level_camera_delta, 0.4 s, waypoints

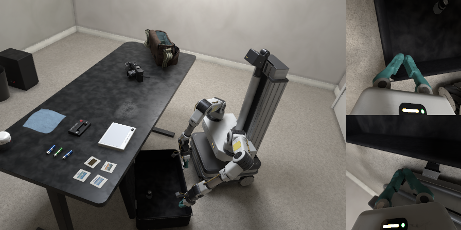R 244 1403 1236, 20 86 -46, -35 50 79, 0. L 197 1394 912, -42 90 8, 20 0 98, 0. Camera 1578, 6 61 79, 99 -10 0

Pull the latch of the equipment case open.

R500504498500500499500 L500508498500500500501
